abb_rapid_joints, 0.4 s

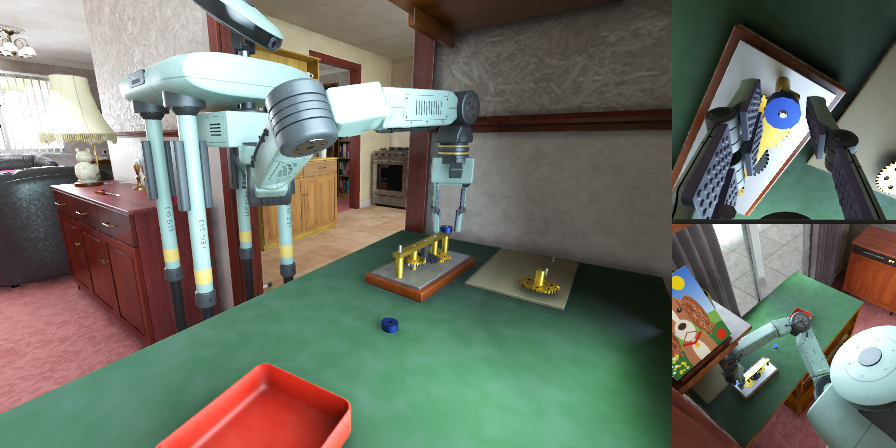R joints 31 112 -79 109 -66 93 141, 615 210 895, 0 0 -100, 86 50 0, 33. Torso joints 551. Base. Camera 931 -485 1083, -67 70 -25, 72 69 -1
MoveAbsJ [30.7,112.0,-79.0,109.3,-65.7,92.6,141.1], vmax, fine, tool0;
g_MoveTo 32.7;
Set_torso [551.1];
Set_base [0.0,0.0,0.0];

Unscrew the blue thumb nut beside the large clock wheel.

MoveAbsJ [30.6,112.0,-79.1,109.2,-65.8,92.6,141.0], vmax, fine, tool0;
g_MoveTo 13.0;
Set_base [0.1,0.0,0.0];
